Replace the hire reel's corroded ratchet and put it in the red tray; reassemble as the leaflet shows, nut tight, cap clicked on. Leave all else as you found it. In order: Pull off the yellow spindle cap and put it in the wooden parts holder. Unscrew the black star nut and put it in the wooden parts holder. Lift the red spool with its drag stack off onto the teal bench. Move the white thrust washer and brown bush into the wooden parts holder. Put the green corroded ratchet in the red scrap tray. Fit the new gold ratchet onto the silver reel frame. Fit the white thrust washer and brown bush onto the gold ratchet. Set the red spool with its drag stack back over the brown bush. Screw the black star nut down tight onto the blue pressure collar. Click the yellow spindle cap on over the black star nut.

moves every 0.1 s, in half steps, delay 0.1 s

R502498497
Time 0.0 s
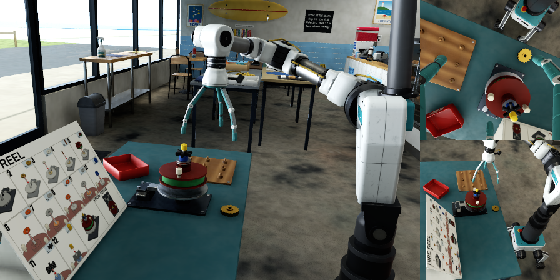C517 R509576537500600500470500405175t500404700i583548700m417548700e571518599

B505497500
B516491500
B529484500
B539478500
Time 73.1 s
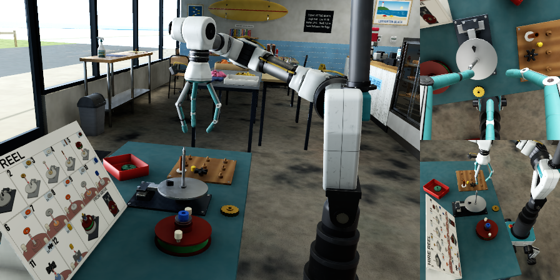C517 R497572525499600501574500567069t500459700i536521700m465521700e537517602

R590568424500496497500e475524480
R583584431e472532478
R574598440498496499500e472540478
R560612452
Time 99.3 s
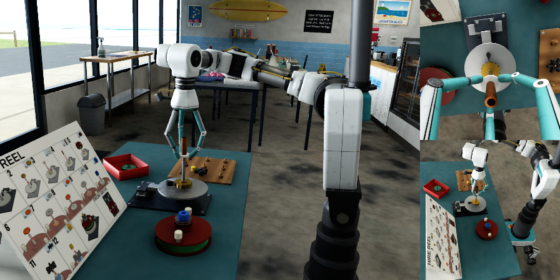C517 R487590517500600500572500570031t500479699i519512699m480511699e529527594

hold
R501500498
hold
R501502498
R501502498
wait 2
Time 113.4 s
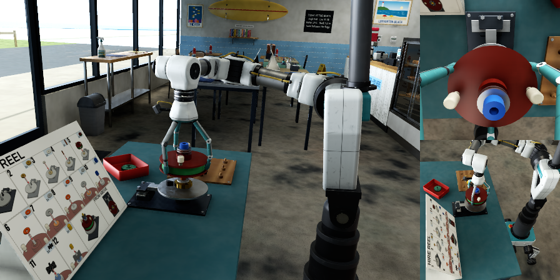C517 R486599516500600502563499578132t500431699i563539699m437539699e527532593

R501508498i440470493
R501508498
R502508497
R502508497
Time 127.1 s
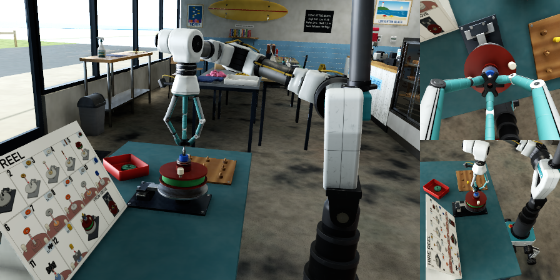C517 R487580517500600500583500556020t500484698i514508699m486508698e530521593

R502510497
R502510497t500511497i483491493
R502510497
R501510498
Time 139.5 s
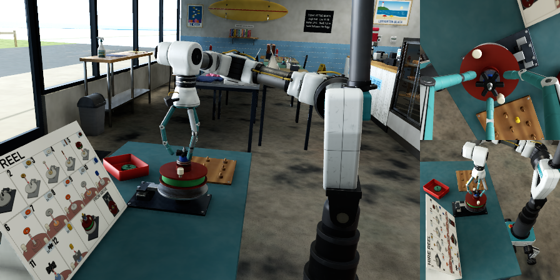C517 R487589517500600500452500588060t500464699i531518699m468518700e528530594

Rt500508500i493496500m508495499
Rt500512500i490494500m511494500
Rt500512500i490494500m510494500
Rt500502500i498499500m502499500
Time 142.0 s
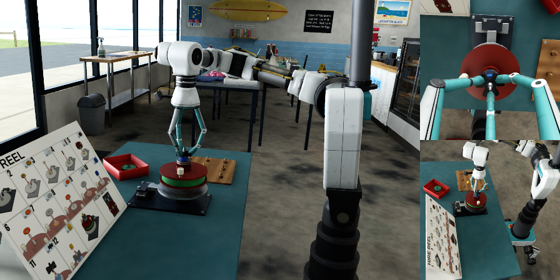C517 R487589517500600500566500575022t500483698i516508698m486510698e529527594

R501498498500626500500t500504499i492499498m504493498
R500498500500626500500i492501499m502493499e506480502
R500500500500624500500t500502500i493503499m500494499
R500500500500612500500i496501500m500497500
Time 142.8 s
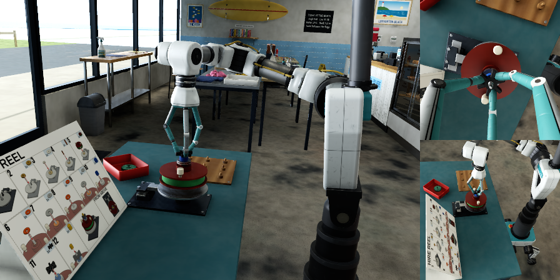C517 R487589516500600500590500456025t500482699i521505699m489513699e530521594

R505500503502530501500t500501500m496495500
R505500503502528501500
R505500503500528500500i494504500m495495501
R505500503501528498500
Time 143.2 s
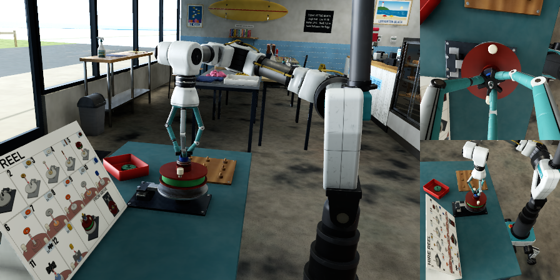C517 R486589516499600500583501444025t500482699i522504699m490514698e530521594

R505500503501528498500t500499500i494505500m494496501
R505500503501528498500
R507500505500528500500
R503498500500500500500
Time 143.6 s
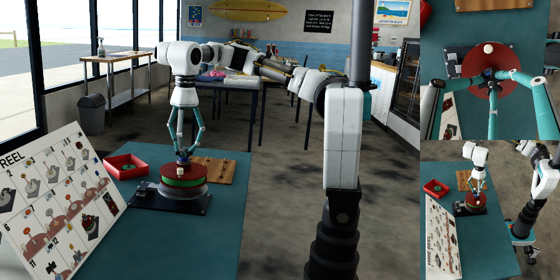C517 R486589516500600500573500432026t500482699i522504700m490514699e530520594

hold
hold
hold
hold
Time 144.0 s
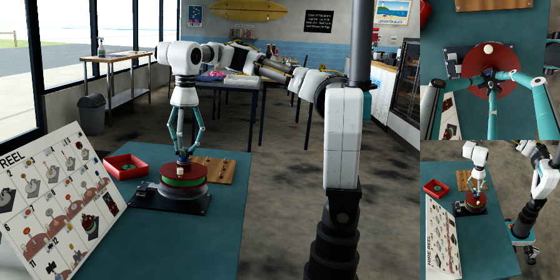C517 R486589516500600499575500433026t500481699i521505700m489514699e530520594

R503498500500498500500i495503499m496497500
R504500501500486500500t500499500i496504499m495497500
R508500503503472500500t500495500i499505499m492499500
R508500503503464500500t500492500i502507500m489500501
R506496502503464500500t500492501i503508501m490500501
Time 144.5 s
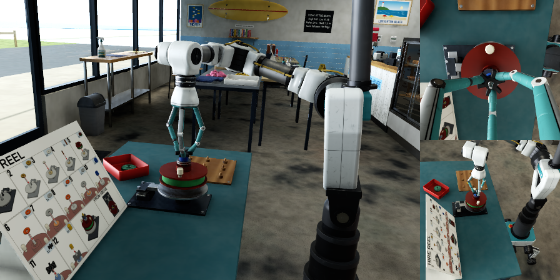C517 R487589516500600499579500439027t500481699i521506699m486513699e530521594

R504482501500474500500t500494501i503506501m493500501
R501464498t500496500m497500500
R501442498t500499500i501500500m499500500
R504432505
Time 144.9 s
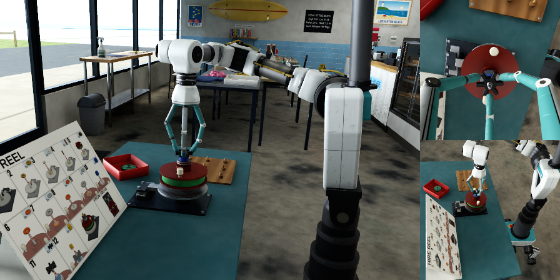C517 R487586517500600500588500453043t500472700i524514700m476513700e530520595

R504442525
R508464552t500501500
R509494585
R512518608t500503500i497498500m503499500
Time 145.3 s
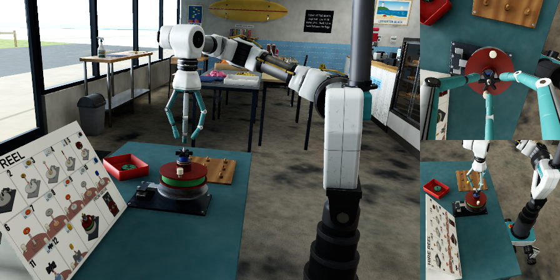C517 R488577521500600500588500453043t500472700i524514700m476513700e533516597

R514538622t500503499i496498499m503499499
R516550624t500509498i488493497m512494497
R514556622t500503500i498499500m503499500e572536575
R514558620t500506499i492496498m507496498
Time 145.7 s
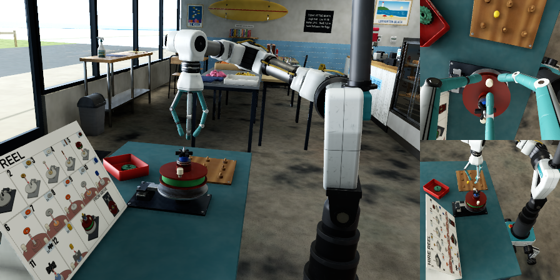C517 R489582542500600500588500453032t500477699i519511699m481511698e544522611

R513562617t500498501i504503502m496502502
R515568615i503502501
R512576611
R512584601
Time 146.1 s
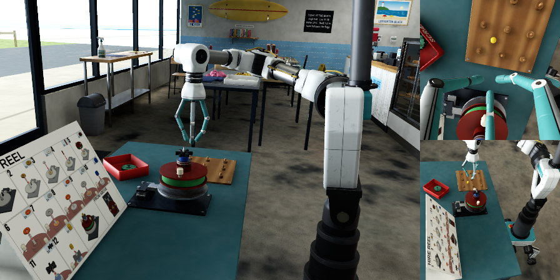C517 R491593563500600500588500453029t500479699i518510699m482511699e557528623

R510594583
R508594565
R504582539
R503562519
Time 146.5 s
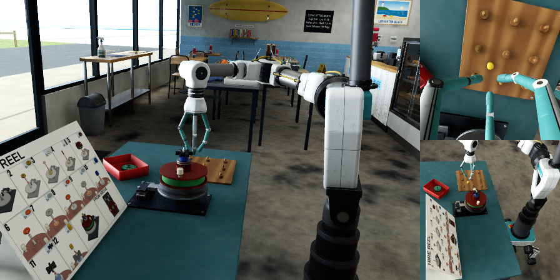C517 R493609579500600500588500453032t500478699i519511700m481511700e566537629

R501536506
hold
hold
hold
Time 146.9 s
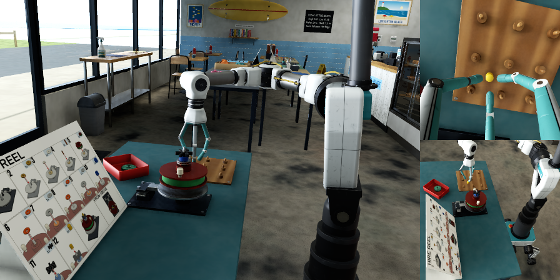C517 R493618582500600500588500453032t500478699i519511700m481511700e568540630

R502504497e502498501
R501514498
R501528498
R501536498
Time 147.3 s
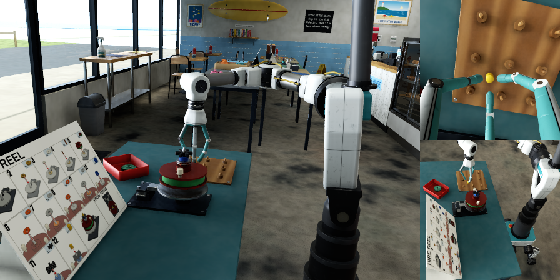C517 R493620582500600500588500453032t500478699i519511700m481511700e568540630

R501536498
R500528497
R501516498
hold
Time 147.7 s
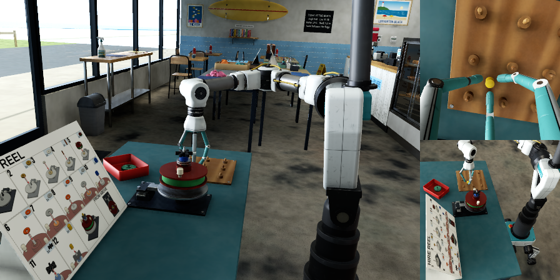C517 R493626582500600500588500453032t500478699i519511700m481511700e567543630

hold
hold
Rt500505500i496497500m505497500
Rt500510500
Rt500505500i496497500m505497500
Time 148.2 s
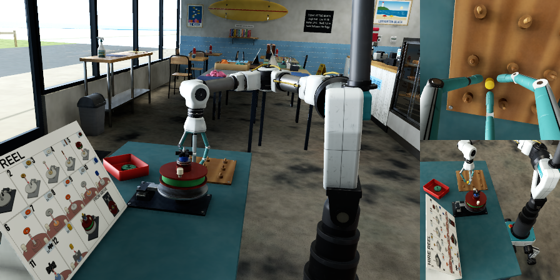C517 R493626582500600500588500453030t500479699i518511700m481511700e567543630

Rt500504500i495498500m505497500
Rt500501500i499500500m501499500
Rt500505499i495497498m505497498
Rt500509497i490494496m510494496
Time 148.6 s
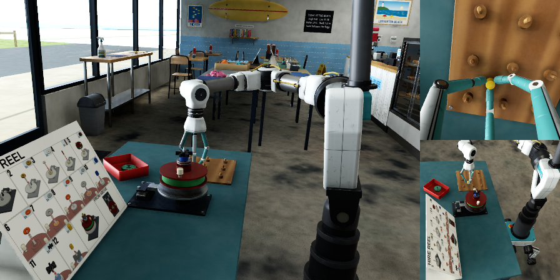C517 R493626582500600500588500453017t500486700i513508700m487507700e567543630

Rt500511496i487492495m513492495
hold
hold
R500480497
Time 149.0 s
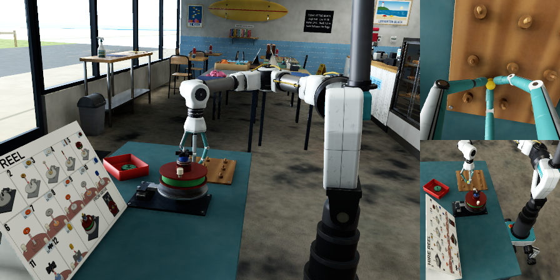C517 R493626582500600500588500453013t500489699i512507699m488507699e567543630

R501460496m513493495
R501428488
R501404478
R496390453e478454487
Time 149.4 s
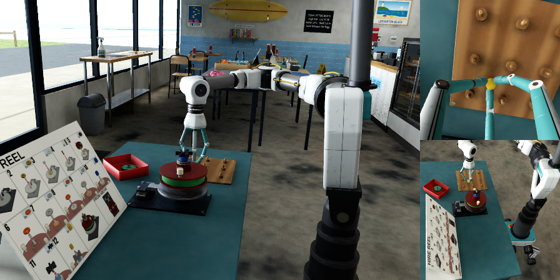C517 R493621582500600500588500453013t500489698i512507699m489507699e568541630

R494392428
R492402404
R491412391
R491424381
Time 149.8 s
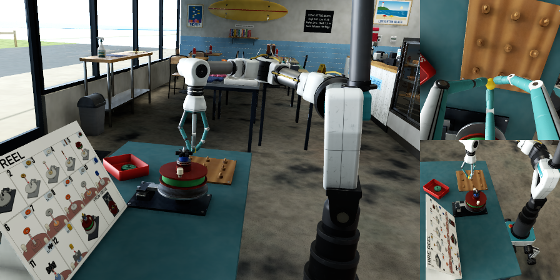C517 R492603571499600500588501453013t500489698i512507699m489507699e562533626

R488430377
R489438373i487494495e427460437
R489440370
R489442370
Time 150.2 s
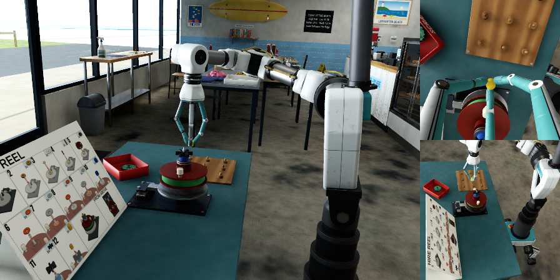C517 R490590551500600500588500453013t500489698i512507699m489507699e549526616

R489444373
R489452380
R491460391
R495478416
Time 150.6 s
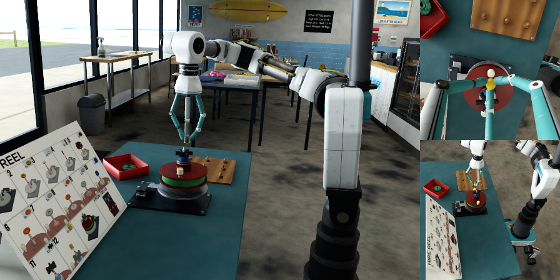C517 R488581529500600501588500453013t500489698i512508699m488507699e536519602

R499496443
R499504470
hold
hold
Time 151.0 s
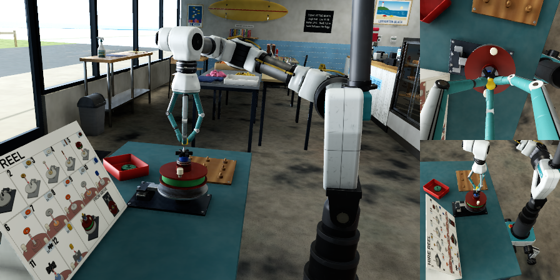C517 R487579517500600500588500453013t500489698i512508699m488507699e531517593

hold
hold
R500500500
R498502499
R498504499
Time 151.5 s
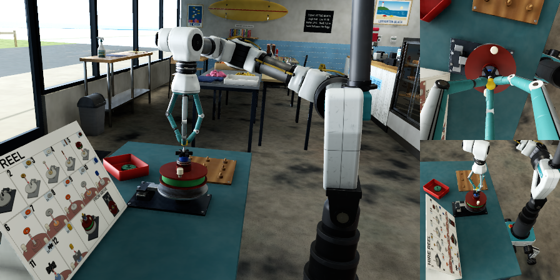C517 R487579517500600500588500453013t500489698i512508699m488507699e531517593

R500506497
R502508497
R502510497
R502510497
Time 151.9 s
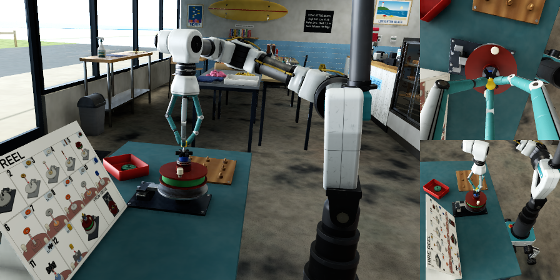C517 R487581517500600500588500453013t500489698i512508699m488507699e531518593

R502508497
R502508497t500508497i488492495
R501508498
hold
